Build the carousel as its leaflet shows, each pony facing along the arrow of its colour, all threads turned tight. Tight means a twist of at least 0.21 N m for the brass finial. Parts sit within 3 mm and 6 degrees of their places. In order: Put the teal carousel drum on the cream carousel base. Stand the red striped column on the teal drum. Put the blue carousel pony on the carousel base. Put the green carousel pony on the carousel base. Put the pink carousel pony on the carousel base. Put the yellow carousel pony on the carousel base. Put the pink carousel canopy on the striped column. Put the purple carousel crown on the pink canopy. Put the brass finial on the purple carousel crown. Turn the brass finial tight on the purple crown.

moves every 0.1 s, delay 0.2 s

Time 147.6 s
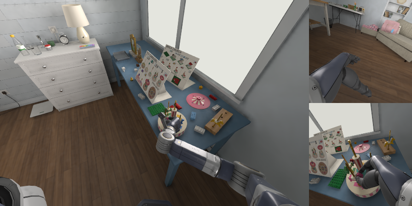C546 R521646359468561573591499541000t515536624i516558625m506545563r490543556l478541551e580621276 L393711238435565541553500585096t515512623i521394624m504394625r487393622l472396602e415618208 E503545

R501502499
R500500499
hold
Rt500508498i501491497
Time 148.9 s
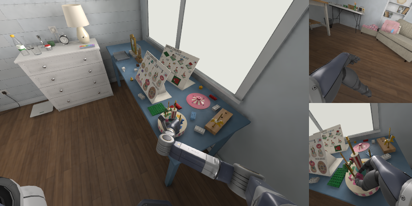C546 R521648359468560573591499541018t515524624i515570626m506543566r490542559l478541553e580622274 L393711238435565541553500585096t515512623i521394624m504394625r487393622l472396602e415618208 E503545

Rm500500505l500500503
Rm500500504r500500502l500500502
Rr500500502
Rm500500501r500500502
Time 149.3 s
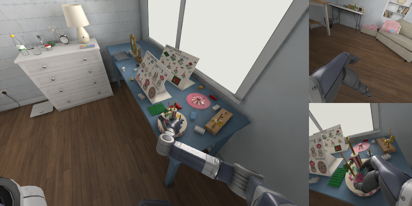C546 R521648359468560573591499541025t515519624i515575626m506543572r490541563l478540557e580622274 L393711238435565541553500585096t515512623i521394624m504394625r487393622l472396602e415618208 E503545

R501498498l501500501
R504493493r500499501e505498498
R507486485e509499494
R512479477l500499501e513501488
R517476472499500500500e517501484
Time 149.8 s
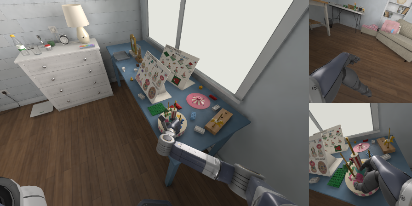C546 R521647358468560573591500541026t515518624i515575626m506543574r490541565l479540559e581622274 L393711238435565541553500585096t515512623i521394624m504394625r487393622l472396602e415618208 E503545

R527480472497499499500e525497480
R538487476495498497500e534491476
R548492487494496497500e542482475
R553496498493494497500e546473475
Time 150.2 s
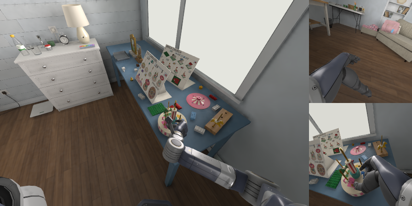C546 R531638346468563571591500542026t515518624i515575626m506543574r490540566l478539560e593620264 L393711238436565541553500585096t515512623i521394624m504394625r487393622l472396602e415618208 E503545

R554497503493493496500e545467475
R554496506494492496500e541463475
R553494506494493496500e536462476
R553492506494495497500e530462479
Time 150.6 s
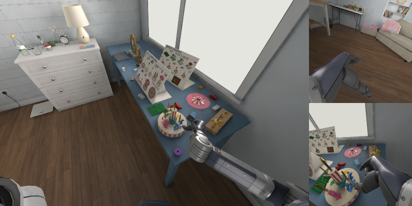C546 R553637345465571561587499550026t515518624i515575626m506543574r490540566l478539560e612607253 L392711238435564541553500585096t515512623i521394624m504394625r487393622l472396602e415618208 E503545

R552491505494497497500e524462482
R552490504494499496500e520464484
R551489502494501496500e516465487
R551488501495503496500e513467489
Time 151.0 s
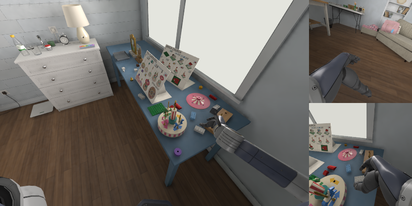C546 R576634347465578552583500556026t515518624i515575626m506543574r490540566l478539560e623591245 L392711238435564541553500585096t515512623i521394624m504394625r487393622l472396602e415618209 E503545

R550490502495504496500e509472492
R547496504494505496500e506477498
R536507507495505497500e502490505
R522516510497503498500e499501510
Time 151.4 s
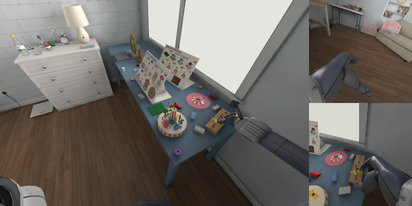C546 R596630348471583547585500553026t515518624i515575626m506543574r490540566l478539560e627580242 L392711238435564541553500585096t515512623i521394624m504394625r487393622l472396602e415618208 E503545

R509518509
R501513506
R498507502
hold
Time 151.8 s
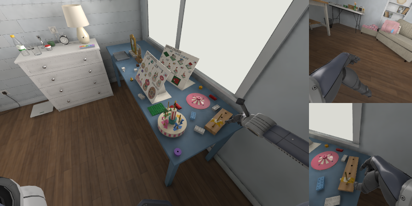C546 R607636352475586544587500549026t515518624i515575626m506543574r490540566l478539560e627580245 L392711238435564541553500585096t515512623i521394624m504394625r487393622l472396602e415618208 E503545

hold
R497509504499501500500t500504500i500495500
R495519508t500505500i500494500
R493524511i500494500e494514514
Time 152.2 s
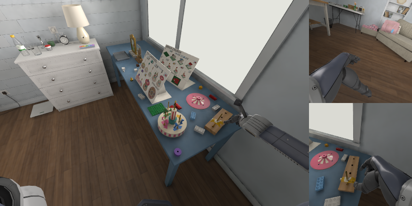C546 R607638353476586544587500549026t515518624i515575626m506543574r490540566l478539560e626582247 L392711238435564541553500585096t515512623i521394624m504394625r487393622l472396602e415618209 E503545

R493524511t500504500i500494500e493514514
R495520509t500504500i500494500e493513512
R496515505i500494500e494511508
R498508502t500504500i500493500e497505504
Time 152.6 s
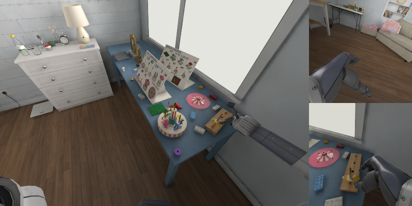C546 R605647357476587543587500548018t515523624i515569626m506543574r490540566l478539560e624586251 L392711238435565541553500585096t515512623i521394624m504394625r487393622l472396602e415618208 E503545

Rt500504500i501493500
Rt500504500i501493500
Rt500504500i501493500
Rt500504500i501493500
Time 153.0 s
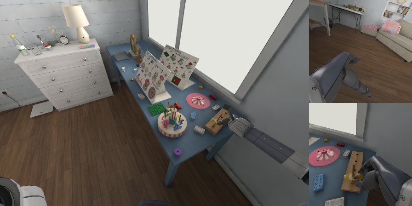C546 R604652359476587543588500548008t515528624i516560626m506543574r490540566l478539560e623589253 L392711238435564541553500585096t515512623i521394624m504394625r487393622l472396602e415618208 E503545

Rt500504500i501494499
R499499499t500502499
Rt500507498i501492497m500500499r500501499l500501499
Rt501513496i502488495m500500497r500500497l501500497
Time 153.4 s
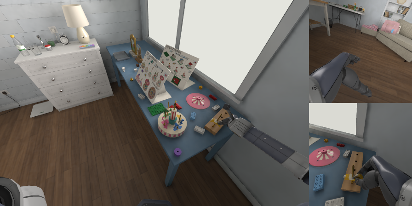C546 R604651359476587543588500548003t515531625i516555626m506543574r490540566l478539560e623589253 L392711238435564541553500585096t515512623i521394624m504394625r487393622l472396602e415618208 E503545

Rt501514496i502487495l501501497
Rt501515496i502487495m500500497r500500497
Rm500500497r500500497l501501497
R500497499m500500497r500500497
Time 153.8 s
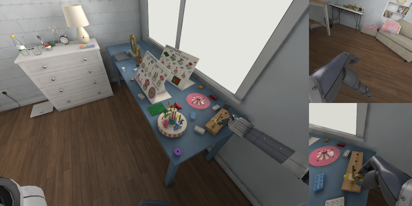C546 R604651359476587543588500548002t515531624i517553626m506543571r490540563l479539557e623589253 L392711238435564541553500585096t515512623i521394624m504394625r487393622l472396602e415618208 E503545

R500489499t502513496m500500497r500500497l500500498
R500479499m500500497r500500497l500500498
R500468499e507481500
R499459499500499500500m500500497r500501498l500501498e508474501
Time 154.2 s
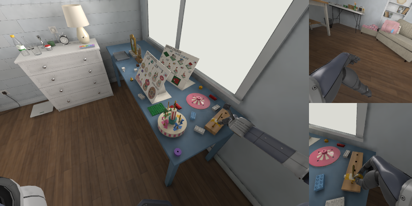C546 R604650359476587543588500548002t515532624i516554626m506543568r490540560l479540554e623588253 L392711238435564541553500585096t515512623i521394624m504394625r487393622l472396602e415618208 E503545

R498453498500496500500e509469497
R498449497500493500500e509465493
R498448497499489500500m500501498r499501499l500501499e508462491
R496448496499485500500e506463488
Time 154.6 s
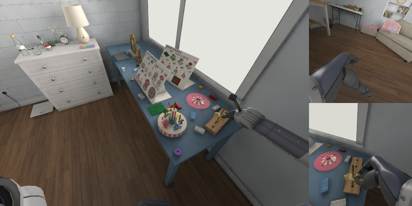C546 R603631358474587542586500552002t515532624i516554626m506544564r490541558l479541552e627574252 L392711238435564541553500585096t515512623i521394624m504394625r487393622l472396602e415618208 E503545

R496450496500483500500e504464486 Le501500501
R496451496500482500500r500501499e502467486 Le500501500
R496452496500482500500e500474489
R495452495500482501500e499482492
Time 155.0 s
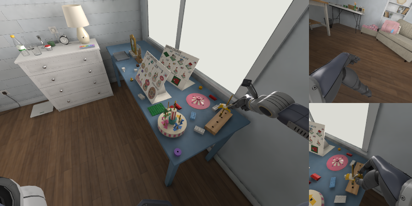C546 R602609357466587535572500569002t515532624i516554626m506545563r490541557l478542551e629559246 L392711238435564541553500585096t515512623i521394624m504394625r487393622l472396602e415618209 E503545

R495452495499481501500e499488496
R495452495500481500500e499493501
R495452496500482500500e499495505
R495453496500482500500e498493511
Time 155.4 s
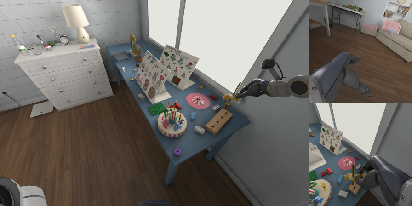C546 R600587355458588524551501586002t515532624i516554626m506545563r490542556l478542551e629552244 L392711238435564541553500585096t515512623i521394624m504394625r487393622l472396602e415618208 E503545

R495454496500482500500e497491515
R495456496500483499500
R495461496500485499500
R496470497500488500500e497502519
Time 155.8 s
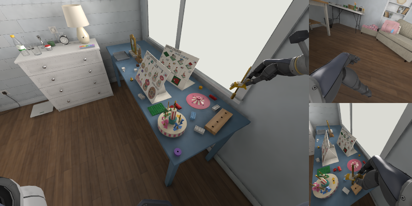C546 R598570353454588513529501596002t515532624i516554626m506545563r490542556l478542551e628549248 L392711238435564541553500585096t515512623i521394624m504394625r487393622l472396602e415618208 E503545

R497483498500493500500e498505514
hold
hold
hold
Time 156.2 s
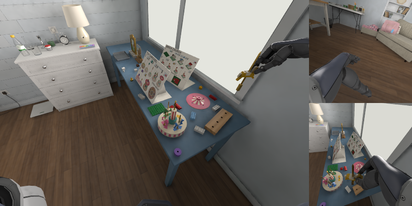C546 R597557352453588505512501599002t515532624i516554626m506545563r490542556l478542551e627549255 L392711238435564541553500585096t515512623i521394624m504394625r487393622l472396602e415618208 E503545

hold
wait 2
R499500499
hold
hold
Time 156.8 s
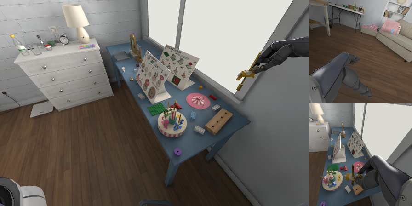C546 R597557352453588505512501599002t515532624i516554626m506545563r490542556l478542551e627549255 L392711238435564541553500585096t515512623i521394624m504394625r487393622l472396602e414618208 E503545

hold
Re500504504
Re500513509
Re500519510
Re499518511
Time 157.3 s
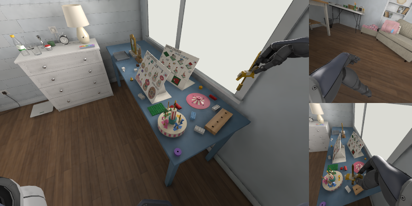C546 R597557352453588505512501599002t515532624i516554626m506545563r490542556l478542551e627550255 L392711238435564541553500585096t515512623i521394624m504394625r487393622l472396602e415618208 E503545

hold
hold
hold
hold
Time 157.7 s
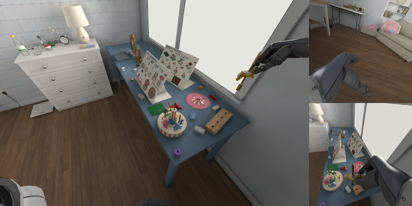C546 R597558352453588505512501599002t515532624i516554626m506545563r490542556l478542551e626556259 L392711238435564541553500585096t515512623i521394624m504394625r487393622l472396602e414618208 E503545

hold
hold
B501495507
B502484521
B504471539
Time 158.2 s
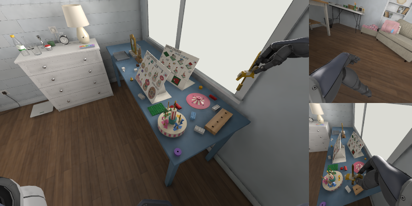C546 R597557352453588505512501599002t515532624i516554626m506545563r490542556l478542551e627556260 L392711238435564541553500585096t515512623i521394624m504394625r487393622l472396602e415618208 E503545

B505460553
B507453562
B508451565
B508453563
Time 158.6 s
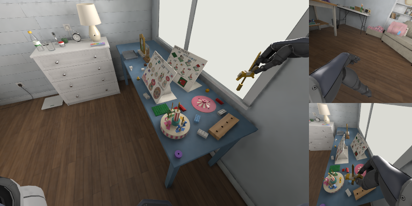C546 R597557352453588505512501599002t515532624i516554626m506545563r490542556l478542551e628556259 L393711238436565541553500585096t515512623i521394624m504394625r487393622l472396602e416618209 E503545

B506459555
B505468543
B503480528
B501492513
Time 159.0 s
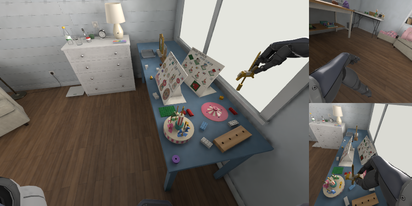C546 R596558352453588505512501599002t515532624i516554626m506545563r490542556l478542551e626556261 L392711238435564541553500585096t515512623i521394624m504394625r487393622l472396602e415618207 E503545

B498493512
B495482525
B493469543
B492459556
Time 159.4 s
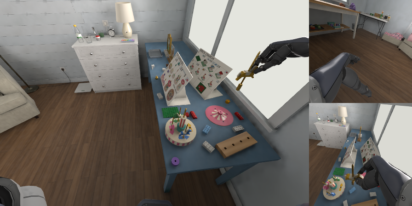C546 R596557352453588505512501599002t515532624i516554626m506545563r490542556l478542551e626556259 L392711238436565541553500585096t515512623i521394624m504394625r487393622l472396602e414618208 E503545

B492453563
B492451566
B492455562
B493462553
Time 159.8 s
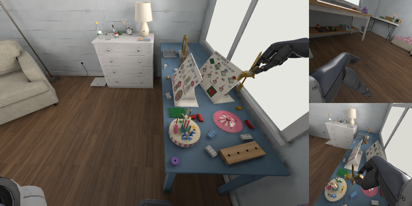C546 R597557352453588505512501599002t515532624i516554626m506545563r490542556l478542551e628556262 L392711238435564541553500585096t515512623i521394624m504394625r487393622l472396602e417618206 E503545

B495472539
B497485523
B498494511
B494492514
